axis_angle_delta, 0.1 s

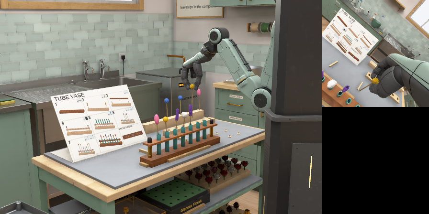R 385 341 293, 1 0 -100, 65 76 1, 16, tips 19 39 149, 30 73 149, 8 75 149, -13 51 69. Base. Camera -1382 484 592, 98 0 -22, 0 -100 -1

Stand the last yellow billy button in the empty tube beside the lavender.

position: -2.5 -1.4 -0.3; rotation: -0.94 0.22 0.25 0.2; gripper: 0.1; thumb: 0.1 0.7 -0.2; index: -0.1 -0.3 -0.1; middle: 0.0 -0.3 -0.1; ring: 0.0 0.0 0.0
